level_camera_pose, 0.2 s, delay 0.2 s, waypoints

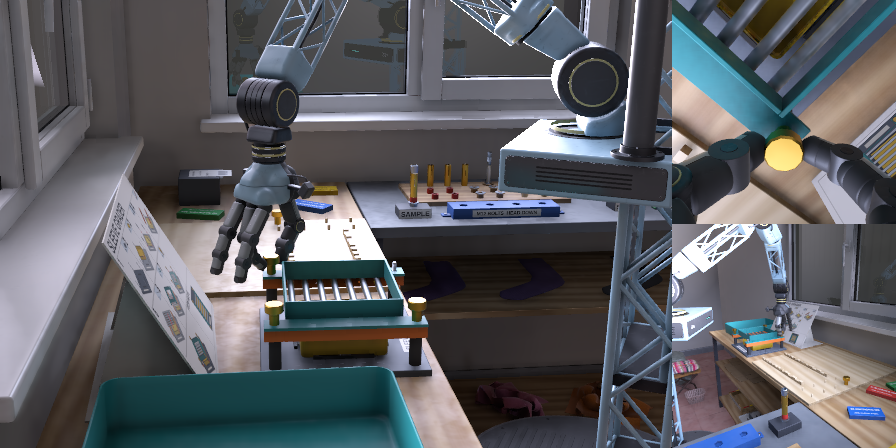R -115 508 1556, 0 100 0, -70 0 -71, 23, tips 0 -24 175, 30 95 176, 0 22 177, -30 98 175. Base. Camera 627, 0 28 96, 100 0 0
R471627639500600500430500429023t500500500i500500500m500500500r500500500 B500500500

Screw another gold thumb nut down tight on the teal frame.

R471627639500600500431500427009t500502500m500496500 B500500501
